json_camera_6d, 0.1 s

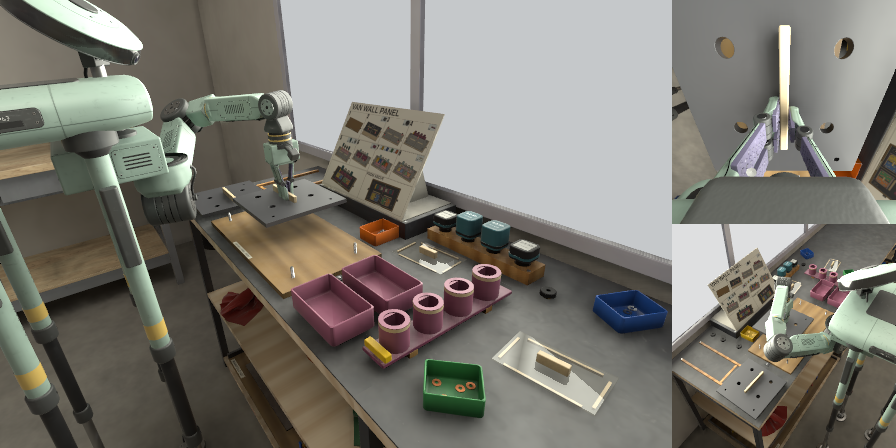R -143 -93 1164, 7 90 43, 83 -29 47, 9. Base. Camera 514, -7 -91 -42
{"arm": {"position": [-0.143, -0.093, 1.164], "rotation": [-0.550, -0.321, 0.771, 0.832, -0.287, 0.474], "gripper": 0.009}, "base": [0.000, 0.000, 0.000]}

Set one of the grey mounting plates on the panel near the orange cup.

{"arm": {"position": [-0.115, -0.062, 1.111], "rotation": [-0.545, -0.314, 0.777, 0.835, -0.286, 0.470], "gripper": 0.000}, "base": [0.000, 0.000, 0.000]}
